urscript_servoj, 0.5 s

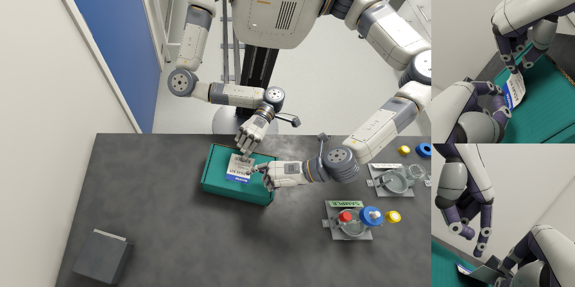R joints 50 11 -83 103 -36 -109 80, 567 -23 946, 68 -33 -66, 64 -18 75, 0, tips 15 41 123, 18 50 125, 6 45 63, -10 43 56, -22 42 51. L joints 91 33 -109 74 -33 41 97, 630 61 933, 17 -24 -96, 1 97 -24, 0, tips 33 -78 94, 29 -110 121, 5 -40 64, -10 -38 59, -22 -37 55. Torso joints 690. Base. Camera 892 -65 1638, -46 -7 -89, -18 98 1
servoj([0.8781, 0.1970, -1.4573, 1.7936, -0.6304, -1.9064, 1.3979]) # right
rq_move(255) # right
set_thumb([0.015, 0.041, 0.123]) # right
set_index([0.018, 0.050, 0.125]) # right
set_middle([0.006, 0.045, 0.063]) # right
set_ring([-0.010, 0.043, 0.056]) # right
set_little([-0.022, 0.042, 0.051]) # right
servoj([1.5941, 0.5686, -1.9052, 1.2957, -0.5778, 0.7096, 1.6951]) # left
rq_move(255) # left
set_thumb([0.033, -0.078, 0.094]) # left
set_index([0.029, -0.110, 0.121]) # left
set_middle([0.005, -0.040, 0.064]) # left
set_ring([-0.010, -0.038, 0.059]) # left
set_little([-0.022, -0.037, 0.055]) # left
set_torso([0.690])
set_base([0.000, 0.000, 0.0000])

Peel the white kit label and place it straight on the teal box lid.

servoj([0.8084, 0.1905, -1.4050, 1.7900, -0.6665, -1.8738, 1.3599]) # right
set_thumb([0.023, 0.058, 0.116]) # right
set_index([0.021, 0.031, 0.116]) # right
set_ring([-0.011, 0.042, 0.056]) # right
set_little([-0.021, 0.041, 0.052]) # right
servoj([1.5851, 0.5523, -1.9174, 1.3247, -0.5887, 0.6603, 1.7118]) # left
set_thumb([0.032, -0.078, 0.095]) # left
